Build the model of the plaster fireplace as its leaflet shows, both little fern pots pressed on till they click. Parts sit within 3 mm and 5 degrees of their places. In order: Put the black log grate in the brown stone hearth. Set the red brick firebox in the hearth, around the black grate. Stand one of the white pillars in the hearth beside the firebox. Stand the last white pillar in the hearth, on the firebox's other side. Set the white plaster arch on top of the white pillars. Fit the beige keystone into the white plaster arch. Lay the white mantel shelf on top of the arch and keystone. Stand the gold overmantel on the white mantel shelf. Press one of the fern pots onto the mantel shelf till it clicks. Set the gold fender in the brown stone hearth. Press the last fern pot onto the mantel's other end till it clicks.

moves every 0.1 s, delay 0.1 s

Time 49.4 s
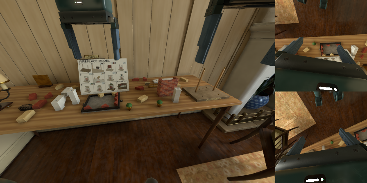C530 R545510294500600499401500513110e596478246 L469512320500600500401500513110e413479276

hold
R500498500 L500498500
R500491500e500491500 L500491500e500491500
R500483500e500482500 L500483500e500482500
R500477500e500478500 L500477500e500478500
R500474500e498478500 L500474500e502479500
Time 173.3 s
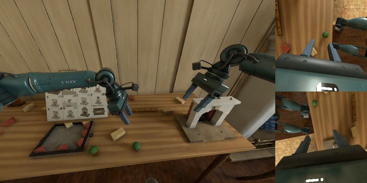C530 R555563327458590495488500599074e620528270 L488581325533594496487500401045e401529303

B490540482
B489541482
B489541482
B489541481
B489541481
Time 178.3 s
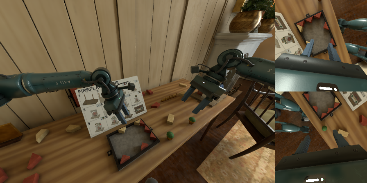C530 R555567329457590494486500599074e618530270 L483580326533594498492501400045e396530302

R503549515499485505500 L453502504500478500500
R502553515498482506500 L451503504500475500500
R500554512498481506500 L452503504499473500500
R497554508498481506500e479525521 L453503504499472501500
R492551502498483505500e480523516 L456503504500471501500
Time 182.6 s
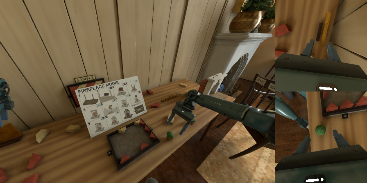C530 R551614334453581465440500580074e604554285 L322595331471594482448500585045e373540274

hold
R496505497 L498506500
R493512494 L495514500
R490519490 L492523499
R487522489 L491527498
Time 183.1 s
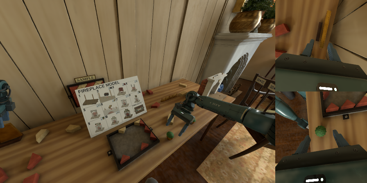C530 R550615333453581465440500580074e604555285 L322597331471594482448500585045e373541275

R488520490 L492524497
R492515493 L495518497
R496508496 L498509498
hold
R500500501 L500500500
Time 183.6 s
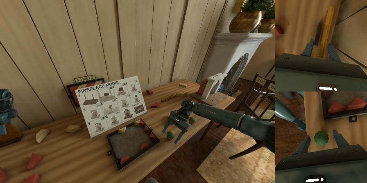C530 R544625328453581465440500580074e603559284 L318609330471594482448500585045e374544278

hold
R500500500501500500460 L500500500500499500460
R500500500501500500460 L500500500500500500460
R500500500500500500460 L500500500500500500460
R500500500500500500460 L500500500500500500467
R500500500500500500460
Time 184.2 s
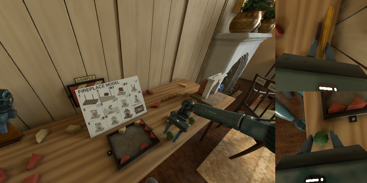C530 R544625328453581465440500580050e603559284 L318609330471594482448500585020e374544278

R500500500500500500460 L500500500
R500500500500500500490
R500500500500500500490
R500498500500500500490 L500498500
R500492500 L500491500
R500484500500501500500 L500482500
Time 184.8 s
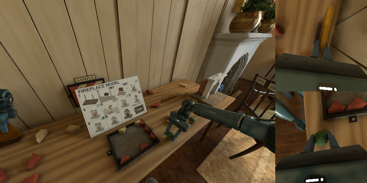C530 R544625328453581465440500580040e604559284 L318609330471594482448500585012e374544278

R500474500500503500500 L501472499
R500465500500507501500 L505465498
R500457498500512501500 L516464493500503500500
R501454496500516500500e521477484 L526468489500507500500
R502453494500520500500e524476478 L535472486500514500500
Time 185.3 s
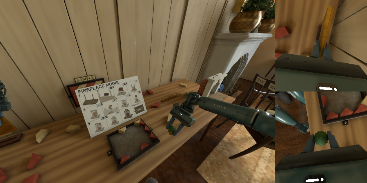C530 R544610328449581471449499586040e609553280 L321594329470594483449500586012e371540271

R503454491499523501500e525479473 L541478486500521499500
R506455488499523501500e525481469 L545483487500525499500
R508455485500523501500e523481466 L545486489499528499500e496505480
R509458483500520500500 L544489491499529500500e497509474
R511461483499517500500 L543491492500530500500e499511477
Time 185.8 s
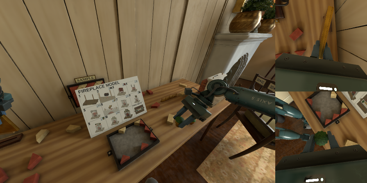C530 R546585322441581494488499599040e622541265 L343582322466594495486500599012e365542251

R511470487499511501500 L542492493500530499500
R509482492500506501500 L542493495499530499500
R505492496500502500500 L541494497499531499500
L541494498499532499500
L540494499500532499500
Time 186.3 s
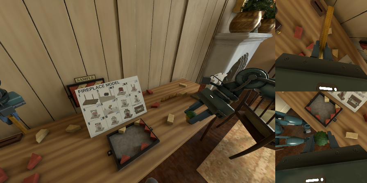C530 R551571316441581504507500600040e628537254 L365577319468594514541500591012e365546241

L540494499500532500500
L541495500500532500500e500504498
L540495501500531500500e500503502
L540494502500532499500e500500504
L539495502500531499500e500498506
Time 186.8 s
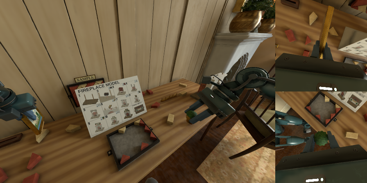C530 R551571316441581504507500600040e628536254 L387574318482594530586500552012e365547239

L540495503500531500500e500497511
L540495504500532500500
L539494505500532500500
L540494505500531499500
L540494506500531499500
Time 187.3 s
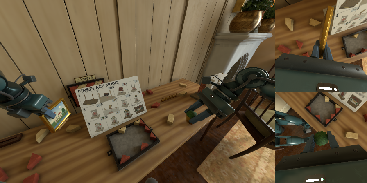C530 R551571316441581504507500600040e628536254 L407571320500594534600500500012e365545245

L540495508500531500500
L540495509500531500500
L540494510500530500500
L541493512501530499500
L540493514501530499500
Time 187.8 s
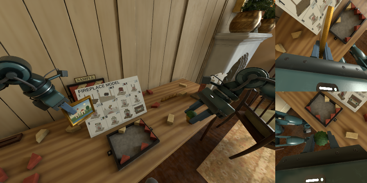C530 R551571316441581504507500600040e628536254 L431568324521594527580500439012e367537260

L540493516500529500500e517481538
L541494518500528500500
L541493521501527500500
L541493525501526499500
L540493529500522499500
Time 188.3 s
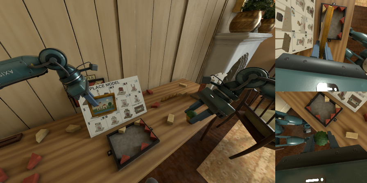C530 R551571316441581504507500600040e628536254 L451564332531594514541500409012e378528282

L537494530500517500500
L528498526501511500500
L518501519
L508501511
hold
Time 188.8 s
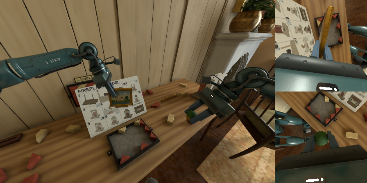C530 R551571316441581504507500600040e628536254 L471562348534594503510500400012e395525299

hold
hold
L500500500
hold
B501499500
B501497501
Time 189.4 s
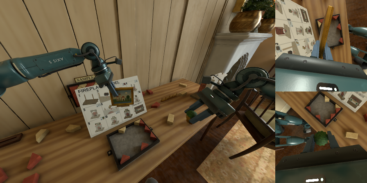C530 R551571316441581504507500600040e628536254 L471562349534594504510500401012e395525300

B502495502
B502493502
B503492502
B504490503
B505488504
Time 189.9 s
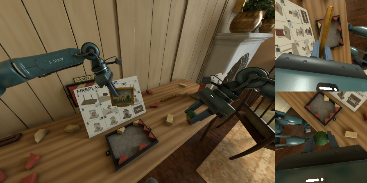C530 R551571316441581504507500600040e628536254 L471562349534594504510500401012e396525300

B505487504
B506485505
B506483505
B507482506
B507481506
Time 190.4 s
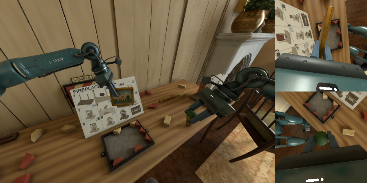C530 R551571316441581504507500600040e628536254 L471562349534594504510500401012e396525300

B508479507
B509477507
B510476507
B510474508
B510473509
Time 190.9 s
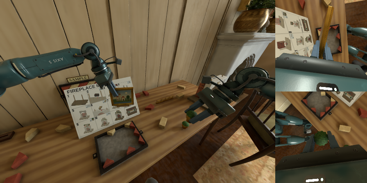C530 R551571316441581504507500600040e629536255 L471562349534594504510500401012e397525300

B511471509
B511470509
B512469509
B513468510
B513468510
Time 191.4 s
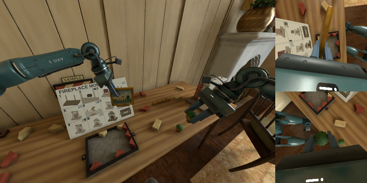C530 R551571316441581504507500600040e629536255 L471562349534594504510500401012e397525300

B513466511
B513465511
B514464511
B514464511
B515463512
